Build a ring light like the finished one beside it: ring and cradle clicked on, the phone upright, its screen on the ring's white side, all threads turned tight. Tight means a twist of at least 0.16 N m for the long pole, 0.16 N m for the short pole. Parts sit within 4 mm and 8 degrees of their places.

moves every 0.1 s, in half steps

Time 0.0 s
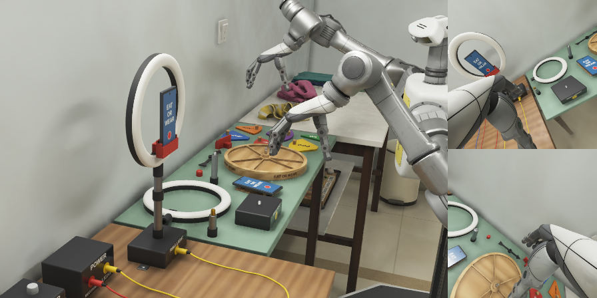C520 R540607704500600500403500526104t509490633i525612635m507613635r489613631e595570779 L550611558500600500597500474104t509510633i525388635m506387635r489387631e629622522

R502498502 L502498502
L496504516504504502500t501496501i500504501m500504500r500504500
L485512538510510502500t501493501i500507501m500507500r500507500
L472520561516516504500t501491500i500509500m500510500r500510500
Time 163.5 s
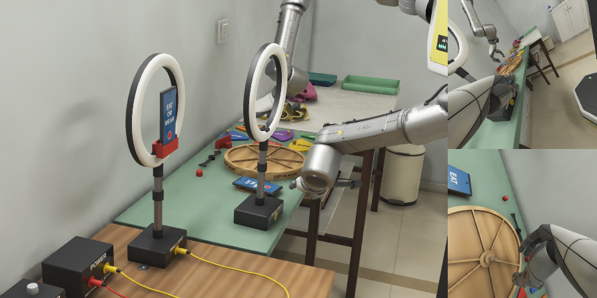C520 R537651721508590542400509500044t514520634i525581636m506581635r489581632e571523734 L561659571499599515503515401039t531395601i529345605m505334610r481343605e618565496

R454516561484530518500t500499500i500501500m500501500r500502500
R454516563485530520500t499496500i500505500m500505500r500505500
R454516563485530520500t499494500i500507500m500507500r500507500
R454518561485530520500m500505500e498526498 L502496500
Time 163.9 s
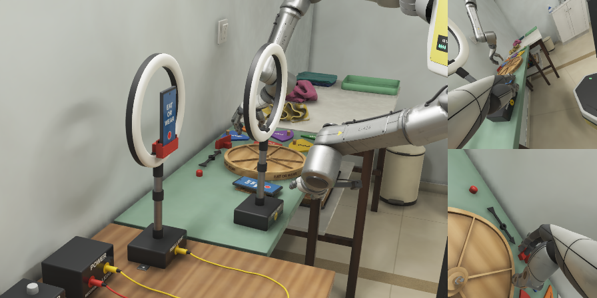C520 R527655733505595530402498521052t513517634i525585636m506586635r489586632e574527737 L561660571499599515503515401039t531395601i529345605m505334610r481343605e618565496

R454518561485532520500
R454518559487530520500
R454518559487530520500 L502498498502500500500
R458516557488528518500
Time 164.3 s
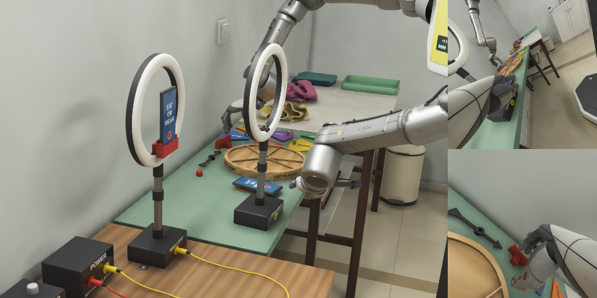C520 R516660746498598520410489543057t513515634i525588636m506588635r489588632e573533737 L561659571499599515503515401039t531395601i529345605m505334610r481343605e618565496

R463512549490524516500 L504498500
R471510537492518512500
R479506527496514510500
R490502514498508506500
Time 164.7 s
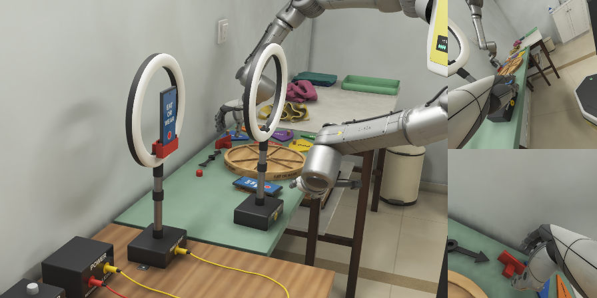C520 R509662755492599514419485556057t513515634i525588636m506588635r489588632e573539735 L561659571499599516503516401039t531395601i529345605m505334610r481343605e618565496

hold
hold
hold
hold
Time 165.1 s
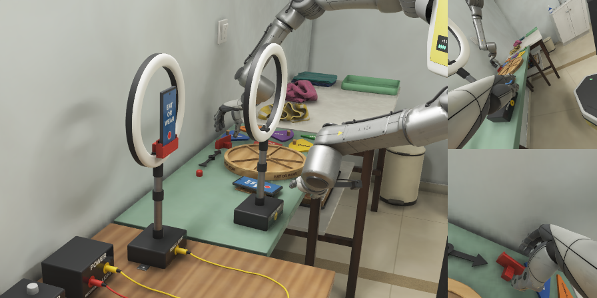C520 R509663755491599514419484557057t513515634i525588636m506588635r489588632e573539735 L561659571499599516503516401039t531395601i529345605m505334610r481343605e618565496

hold
R506496496 L502500498
hold
L504498498
hold
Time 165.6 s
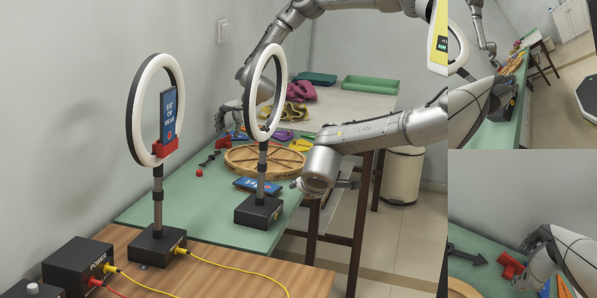C520 R509662755491599514419484557057t513515634i525588636m506588635r489588632e573539736 L561659571499599516503516401039t531395601i529345605m505334610r481343605e618565496

hold
R502512500500498500500
R500526502t500502500i500498500m500498500r500498500
R500538504t500505500m500499500
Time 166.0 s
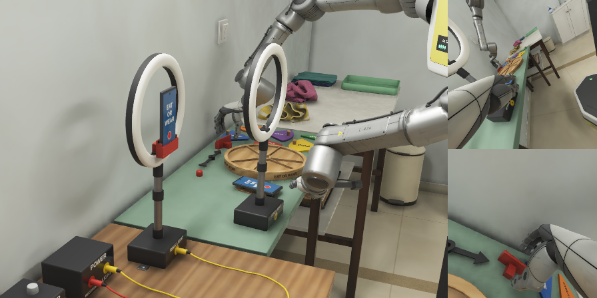C520 R509665755491599514419485556056t513515634i525587636m506587635r489588632e573542735 L561659571499599516503516401039t531395601i529345605m505334610r481343605e618565496

R498538504t501512498i499495499m500497499r500498500
R500534504t500502500i500498500m500499500
R500522502t499496500i500501500
R502512500i500502500
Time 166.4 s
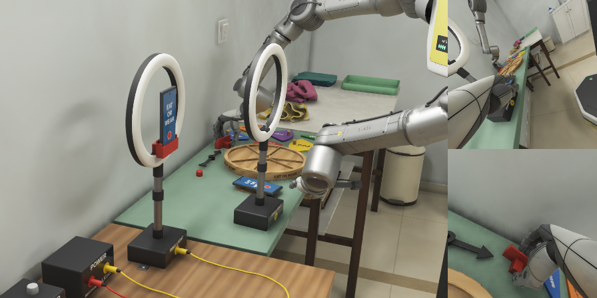C520 R508673756491599514419485556049t513520634i525584636m506585635r489586632e572549731 L561659571499599516503516401039t531395601i529345605m505334610r481343605e618565496

Ri500501500
Rt500499500
Rt500502500i500498500m500498500r500498500
Rt501505500i500495500m500495500r500495500
Ri500495500m500495500r500495500
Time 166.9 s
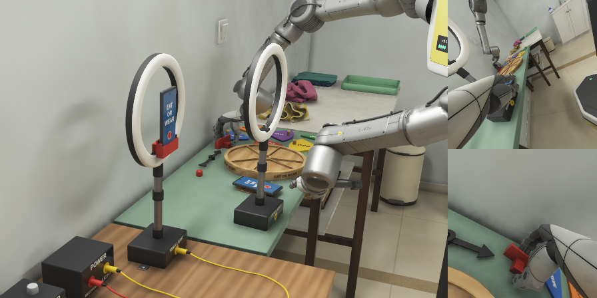C520 R508674756491599514419485556049t513518634i525583636m506583635r489584632e572550731 L561659571499599516503516401039t531395601i529345605m505334610r481343605e618565496

Rt501504500i500495500m500495500r500495500
Rt501504500i500495500m500495500r500494500
Ri500495500m500495500r500494500
Rt500499500i500498500m500499500r500499500
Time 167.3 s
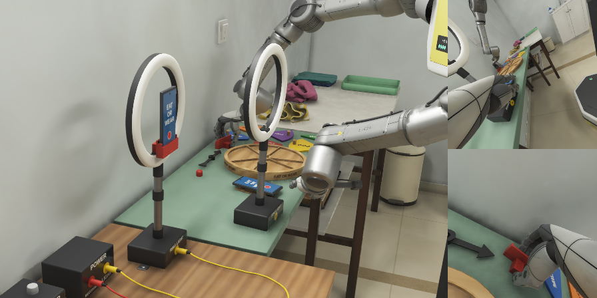C520 R508673756491599514419484556040t514521634i525578636m506578636r489578632e572550731 L561659571499599516503516401039t531395601i529345605m505334610r481343605e618565496

Rt501512498i500494499m500498499r500497499
Rt502526494i499488497m500494498r500496499
Rt504536489i498482495m500491497r500495499
Rt503534489r500495499
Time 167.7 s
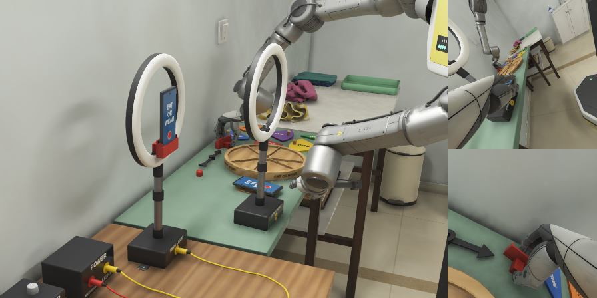C520 R508674756491599514419485556037t514523634i525576635m506577635r489577632e572550731 L561659571499599516503516401039t531395601i529345605m505334610r481343605e618565496

Rt503534489i498480494m500489497r500494499
Rt503534489
Rt503534489
Rt503534489
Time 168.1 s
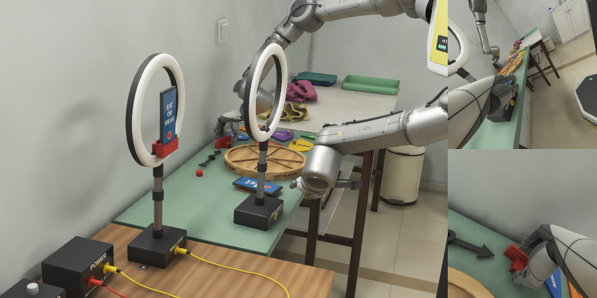C520 R508673756491599514419485556037t514523634i524576635m507577635r488577632e572550731 L561659571499599516503516401039t531395601i529345605m505334610r481343605e618565496

R502492498t503534489
R502470498t503535489
R502444498t503535489i499481495e500448512
R504420484498508498500t503535489
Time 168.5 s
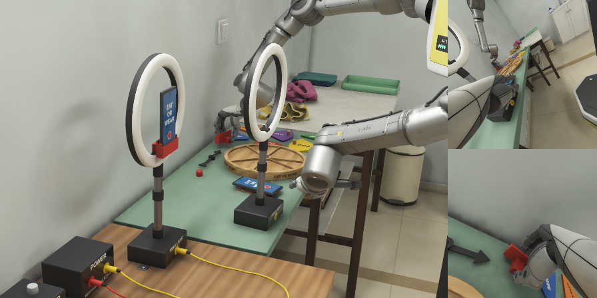C520 R508666756491599514419484557037t514523634i525576635m507576635r488577632e572545733 L561659571499599516503516401039t531395601i529345605m505334610r481343605e618565496

R505410468496518496500t503535489
R505420452492528496500t503535489
R506438442490534494500t503535489
R506452438490536492500t503535489
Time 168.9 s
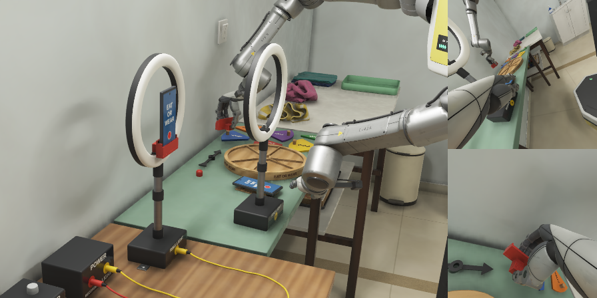C520 R509651746496599510432490573037t514523634i525576635m507576635r488577632e572531735 L561659571499599516503516401039t531395601i529345605m505334610r481343605e618565496

R506460438490538490500t503535489
R506464440490538492500t503535489
R506466438490536492500t503535489
R508466436490536492500t503535489
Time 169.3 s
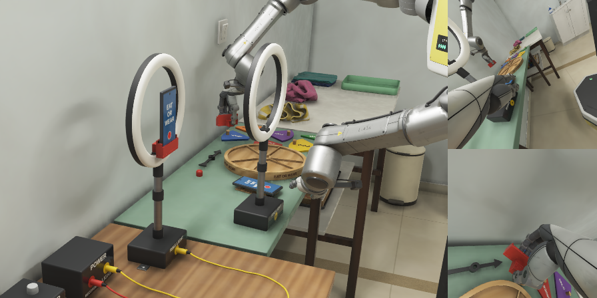C520 R510644733503600503453499588037t514523634i525576635m507576635r488577632e570526733 L561659571499599516503516401039t531395601i529345605m505334610r481343605e618565496

R508468436492538492500t503535489
R506468436492538492500t503535489
R504468436494538492500t503535489
R506470434494538492500t503535488e471502465
